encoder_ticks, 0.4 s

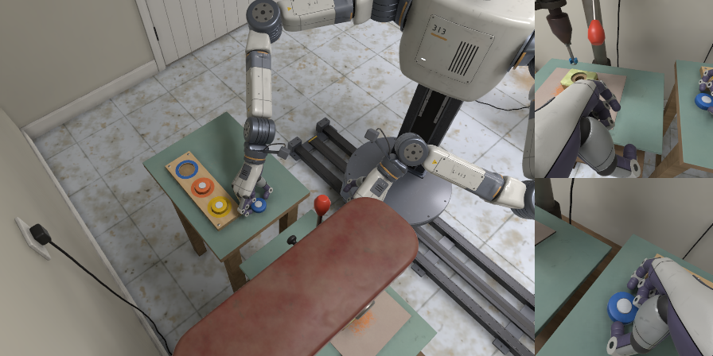R joints 81 51 -104 86 62 -30 66, 658 -249 729, 4 35 -93, 99 -11 0, 33, tips 16 14 109, 16 80 109, 6 44 74, -10 40 66, -21 38 59. L joints 57 24 -71 110 22 -75 106, 557 -50 813, 15 -55 -82, -97 -26 0, 33, tips 15 -14 109, 16 -80 109, 6 -44 74, -10 -40 66, -22 -40 59. Torso joints 568. Base. Camera 1076 112 1734, -43 -33 -84, -58 81 -3
2968,2631,859,3023,2755,1709,2799,33,16,14,109,16,80,109,6,44,74,-10,40,66,-21,38,59,2693,2320,1240,3301,2297,1199,3251,33,15,-14,109,16,-80,109,6,-44,74,-10,-40,66,-22,-40,59,568,0,0,2048

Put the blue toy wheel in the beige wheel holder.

2959,2630,860,3018,2746,1715,2803,33,16,14,109,16,79,110,6,43,74,-10,40,66,-21,39,59,2693,2320,1240,3301,2298,1200,3251,33,16,-14,109,16,-80,109,6,-44,74,-10,-40,66,-22,-40,59,568,0,0,2048
